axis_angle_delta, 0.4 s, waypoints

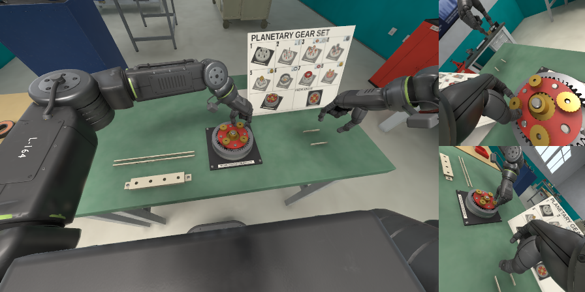R 352 -341 182, 1 0 -100, 82 58 1, 25, tips 12 13 105, 12 66 106, 5 36 62, -9 33 55, -18 33 50. L 461 -123 84, 0 1 -100, 19 98 1, 11, tips 13 -23 104, 14 -56 106, 6 -38 53, -8 -35 48, -18 -35 43. Base. Head -7 57. Camera 123 -9 480, 54 -6 -84, -12 -99 0

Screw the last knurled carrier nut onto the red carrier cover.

right position: 0.0 -0.1 0.0; rotation: 0.03 0.98 0.19 0.1; gripper: 2.5; thumb: 0.0 0.0 0.0; index: 0.0 0.0 0.0; middle: 0.0 0.1 0.0; ring: 0.0 0.0 0.0; little: 0.0 0.0 0.0
left position: -0.1 -0.2 0.0; rotation: -0.04 0.03 -1.00 23.1; gripper: 0.0; thumb: 0.0 -0.8 -0.2; index: 0.0 0.8 -0.2; middle: 0.0 0.0 0.0; ring: 0.0 -0.1 -0.1; little: 0.0 -0.1 -0.1
base: 0.0 0.0 0.0
